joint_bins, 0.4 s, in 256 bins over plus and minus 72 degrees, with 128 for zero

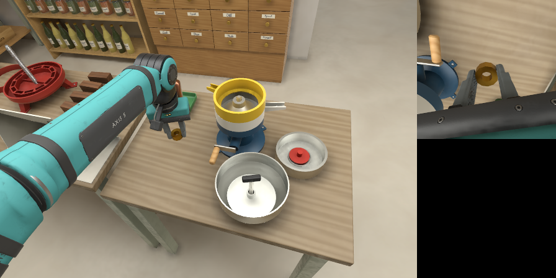R joints 8 8 96 0 75 -22, 730 -91 146, 0 0 -100, -24 97 0, 33. Camera 274 -343 721, 60 20 -78, 18 -98 -12

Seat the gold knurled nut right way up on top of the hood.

135 134 108 128 142 92 53
